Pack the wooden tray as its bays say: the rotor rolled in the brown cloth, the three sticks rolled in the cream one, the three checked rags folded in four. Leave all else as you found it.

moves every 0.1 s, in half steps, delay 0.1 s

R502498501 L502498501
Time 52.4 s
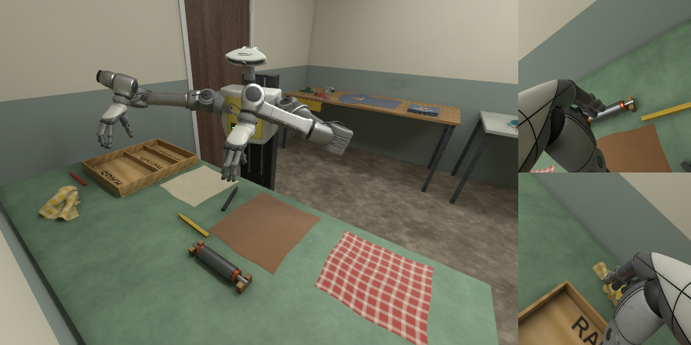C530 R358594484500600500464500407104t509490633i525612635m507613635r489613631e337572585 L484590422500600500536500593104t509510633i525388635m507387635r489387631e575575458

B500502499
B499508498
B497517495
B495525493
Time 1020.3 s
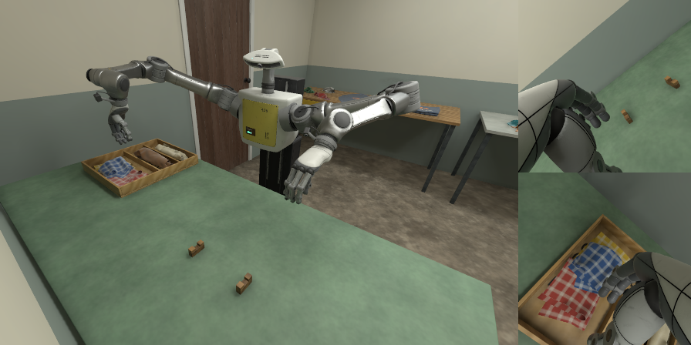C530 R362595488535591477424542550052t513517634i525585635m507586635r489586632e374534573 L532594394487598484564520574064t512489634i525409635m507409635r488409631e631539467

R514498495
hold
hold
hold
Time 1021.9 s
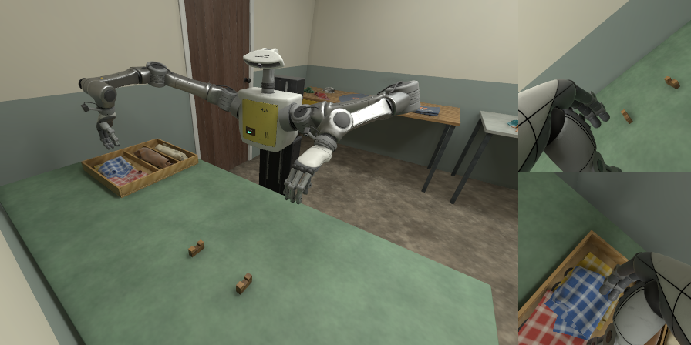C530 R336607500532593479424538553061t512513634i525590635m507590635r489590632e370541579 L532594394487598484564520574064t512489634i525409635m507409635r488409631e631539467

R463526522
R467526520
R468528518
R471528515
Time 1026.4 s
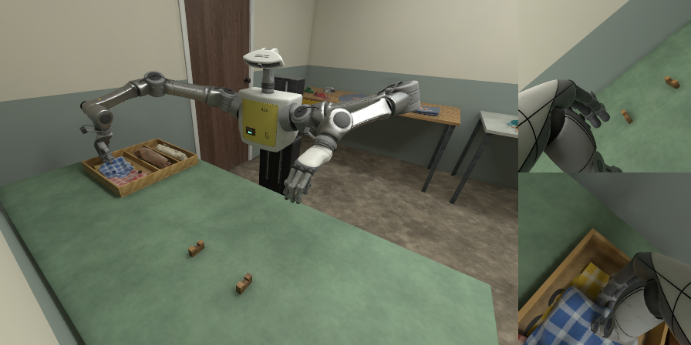C530 R322633507531593479424537554011t516537635i525563636m506564635r489562632e367552578 L532594394487598484564520574064t512489634i525409635m507409635r488409631e631539467

Rt501505500i500494500m500495500r500495500
Rt501505500i500493499m500495500r500495500
Rt501506500i500493499m500494500r500495500
Rt501507499m500494499r500495500
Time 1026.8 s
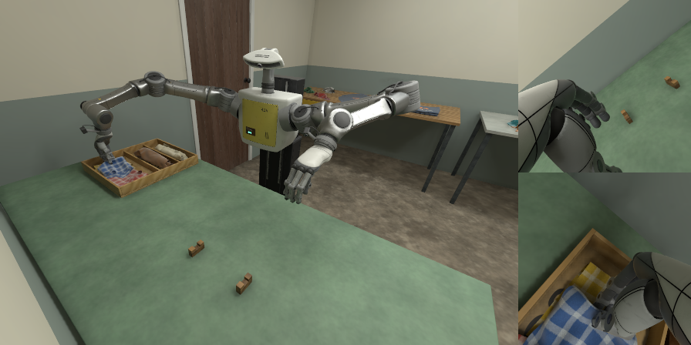C530 R322633507531593479424537554001t517541635i525557636m506559636r489556631e367552578 L532594394487598484564520574064t512489634i525409635m507409635r488409631e631539467

Rt501503499m500492499
Rt502517495i497491497m500494497
Rt504530489i496486494m499491495
Rt505539483i495481491m499489493
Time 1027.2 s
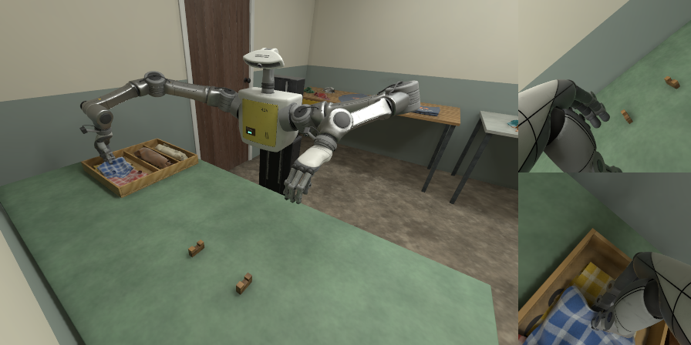C530 R322633507531593479424537554000t517540636i525554636m507556637r489551631e367552578 L532594394487598484564520574064t512489634i525409635m507409635r488409631e631539467

Rt505537483
Rt505536483
Rt505536483
R503496502t505536483
R504490501t505536483
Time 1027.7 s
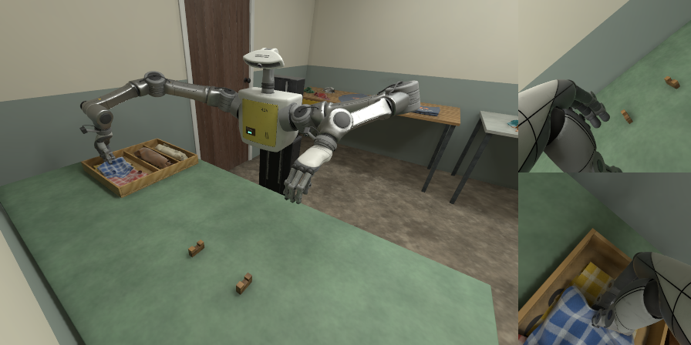C530 R322633507531593479424537554000t517543636i525555636m508558637r489551631e367552578 L532594394487598484564520574064t512489634i525409635m507409635r488409631e631539467

R503486500t505536483
R503482500t505536483
R503482500t505536483
R506480499t505536483
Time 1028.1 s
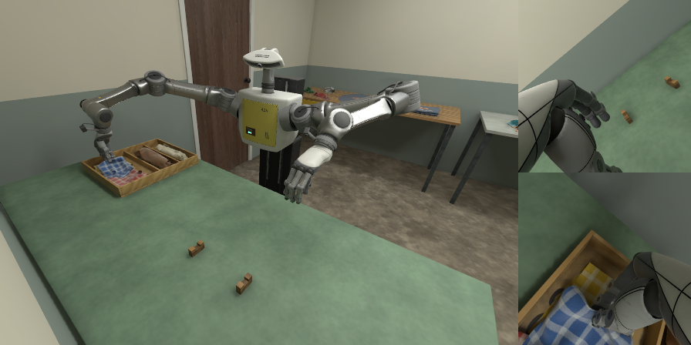C530 R322630507530593479424537554000t517543636i525555636m508558637r489551631e368551579 L532594394487598484564520574064t512489634i525409635m507409635r488409631e631539467

R506478499t505536483
R507476498t505536483
R508476496t505536483
R509474495t505536483
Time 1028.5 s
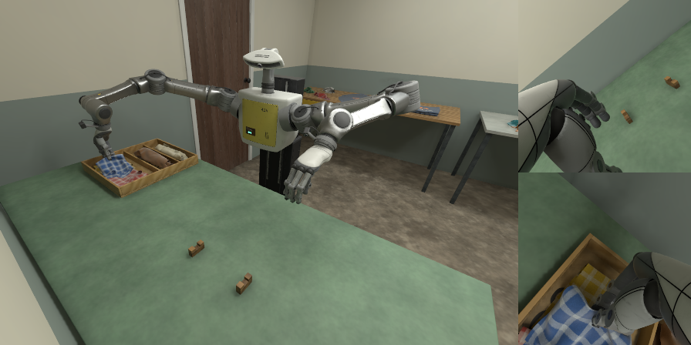C530 R323626506530593479424537554000t517543636i525555636m508558637r489551631e368549579 L532594394487598484564520574064t512489634i525409635m507409635r488409631e631539467

R511472496t505536483
R511470496t505536483
R508476496t505536483
R506488499t505536483
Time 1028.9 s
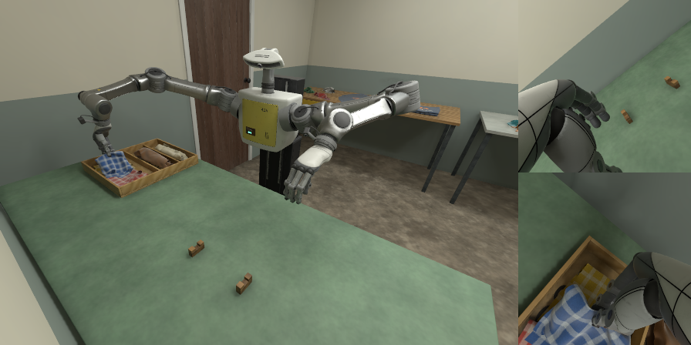C530 R325620505530593478424537554000t517543636i525555636m508558637r489551631e369547579 L532594394487598485564520574064t512489634i525409635m507409635r488409631e631539467

R503496500t505536483
Rt505536483
Rt505536483
Rt505536483
